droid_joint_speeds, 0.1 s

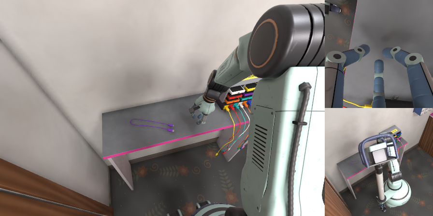R joints 18 26 112 19 36 -22, 435 -104 907, 6 14 -99, 98 -20 3, 22, tips 0 -27 149, 13 8 147, -13 8 146. Torso joints 278. Base. Head -15 50. Camera 47 190 1524, 62 -17 -77, -26 -97 0

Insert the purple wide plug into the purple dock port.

[-0.38, -0.04, 0.01, -0.43, -0.02, -0.41, 0.84, 0.000, 0.000, 0.000, 0.000, 0.000, 0.000, 0.000, 0.000, 0.000, 0.000, 0.000, 0.000, 0.00, 0.00, 0.00]
